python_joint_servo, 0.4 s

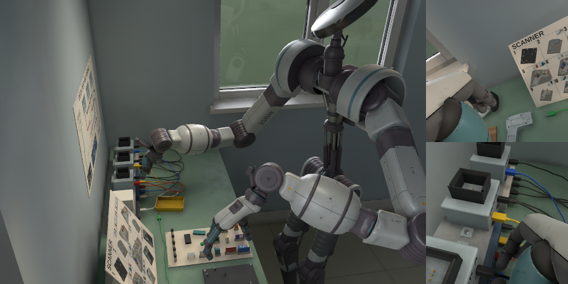R joints 19 29 -3 94 7 -95 124, 644 -498 832, 48 18 -86, -35 -86 -37, 5, tips 23 40 133, 27 76 135, 9 55 84. L joints 42 57 -38 123 41 -81 48, 605 273 1052, 0 0 -100, -100 0 0, 119, tips 21 14 152, 30 -130 154, 6 -130 154. Torso joints 568. Base. Camera 1069 1058 1911, -40 -78 -49, -89 46 1
right.servo_j([0.325, 0.512, -0.045, 1.649, 0.129, -1.655, 2.162])
right.gripper.move(0.005)
right.move_thumb(0.023, 0.040, 0.133)
right.move_index(0.027, 0.076, 0.135)
right.move_middle(0.009, 0.055, 0.084)
left.servo_j([0.732, 0.996, -0.661, 2.146, 0.708, -1.413, 0.842])
left.gripper.move(0.119)
left.move_thumb(0.021, 0.014, 0.152)
left.move_index(0.030, -0.130, 0.154)
left.move_middle(0.006, -0.130, 0.154)
torso.move(0.568)
base.move(0.000, 0.000, 0.000)

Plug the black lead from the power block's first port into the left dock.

right.servo_j([0.328, 0.511, -0.046, 1.639, 0.128, -1.650, 2.160])
right.gripper.move(0.000)
right.move_thumb(0.024, 0.046, 0.133)
right.move_index(0.027, 0.070, 0.135)
right.move_middle(0.009, 0.054, 0.093)
left.move_thumb(0.021, 0.013, 0.152)
